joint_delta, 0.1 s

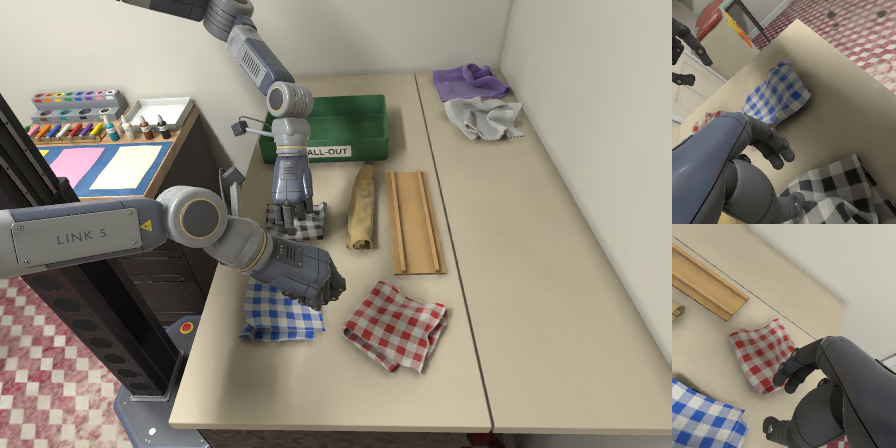R joints 65 75 -114 96 45 -38 53, 512 -251 127, -1 10 -99, 100 6 -1, 32, tips 15 23 125, 24 70 126, 6 70 125, -10 41 66, -22 40 59. L joints 26 58 -101 72 91 -45 -52, 445 -17 57, 0 1 -100, 1 100 1, 32, tips 15 -23 124, 24 -70 125, 6 -70 126, -10 -40 66, -22 -39 60. Torso joints 808. Base. Camera 602 -631 641, -8 71 -70, 100 4 -7

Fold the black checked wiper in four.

R500500500500500500500499t500499499i500500500m500501500r500500500l500500500 L501498499500498502501501t500500500i500500500m500500500l500500500
